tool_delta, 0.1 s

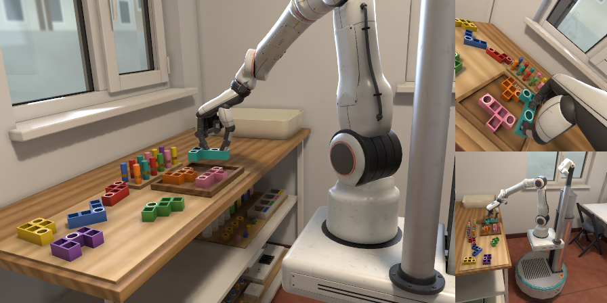R -58 323 1208, -4 100 0, -96 -3 29, 17, tips 22 40 176, 22 93 178, 9 64 89, -14 61 80, -31 60 72. Base. Camera 426, -1 27 96, 100 5 0

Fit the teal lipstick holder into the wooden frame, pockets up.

R481485505499498515485t501511497i501490497m500500500r499500501l501500500 B500500500
